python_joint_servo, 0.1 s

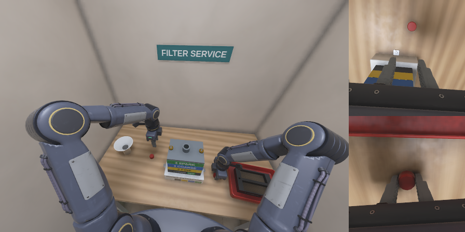R joints 10 43 8 118 -56 31 -43, 396 -205 795, 0 0 -100, -100 -1 0, 30. L joints -2 27 11 99 -28 62 -63, 462 175 979, -1 0 -100, 100 1 -1, 39. Torso joints 516. Base. Camera 57 11 1539, 75 10 -65, 13 -99 0
right.servo_j([0.172, 0.745, 0.135, 2.052, -0.976, 0.538, -0.756])
right.gripper.move(0.030)
left.servo_j([-0.032, 0.479, 0.188, 1.720, -0.483, 1.083, -1.100])
left.gripper.move(0.039)
torso.move(0.516)
base.move(0.000, 0.000, 0.000)

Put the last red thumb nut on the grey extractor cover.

right.gripper.move(0.019)
left.servo_j([0.040, 0.536, 0.152, 1.748, -0.521, 0.969, -1.147])
